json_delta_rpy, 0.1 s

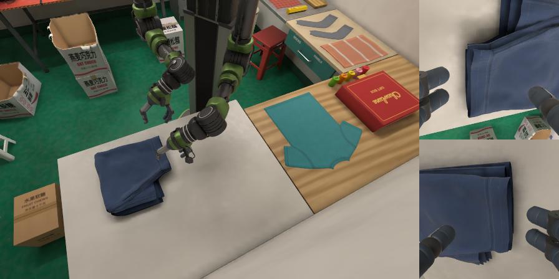R 405 29 186, 35 -9 -93, -76 56 -34, 66, tips 0 -41 145, 12 43 147, -12 42 147. L 508 177 186, 20 -32 -93, 76 -55 35, 74, tips 0 46 146, 12 -45 147, -12 -46 147. Base. Camera 733 429 865, -46 -20 -87, -48 87 5

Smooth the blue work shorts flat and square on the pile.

{"right": {"position": {"x": 3.7, "y": 1.7, "z": -13.4}, "rotation": {"roll": -0.3, "pitch": -0.5, "yaw": 0.0}, "grip": 0.50, "thumb": {"thumb_x": 0.0, "thumb_y": 7.2, "thumb_z": -0.3}, "index": {"index_x": 0.0, "index_y": -3.8, "index_z": 0.0}, "middle": {"middle_x": 0.0, "middle_y": -5.4, "middle_z": 0.0}}, "left": {"position": {"x": -0.2, "y": -4.8, "z": -13.2}, "rotation": {"roll": -0.8, "pitch": -0.5, "yaw": -0.5}, "grip": 0.45, "thumb": {"thumb_x": 0.0, "thumb_y": 12.9, "thumb_z": 1.9}, "index": {"index_x": 0.0, "index_y": -8.0, "index_z": 1.0}, "middle": {"middle_x": 0.0, "middle_y": -8.1, "middle_z": 1.0}}}
